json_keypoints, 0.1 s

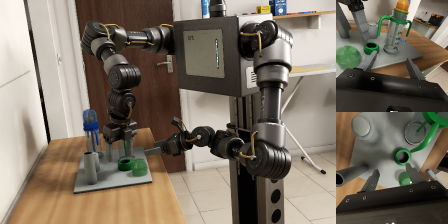R 475 -82 81, 3 -25 -97, -99 -14 0, 73. L 333 -91 63, 54 -80 -26, -83 -56 0, 80. Camera 1026 1060 517, -54 -81 -23, -81 58 -9
{"right": {"points": [470.8, -51.8, 197.6, 520.6, -75.3, 81.3, 428.9, -88.4, 81.6]}, "left": {"points": [267.5, 5.3, 93.3, 291.1, -118.7, 62.5, 373.9, -62.7, 62.6]}}

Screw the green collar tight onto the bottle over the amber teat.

{"right": {"points": [465.0, -46.7, 193.7, 509.6, -87.2, 80.0, 417.0, -85.0, 80.7]}, "left": {"points": [267.6, 5.1, 93.6, 291.2, -119.0, 62.8, 374.1, -63.0, 62.9]}}
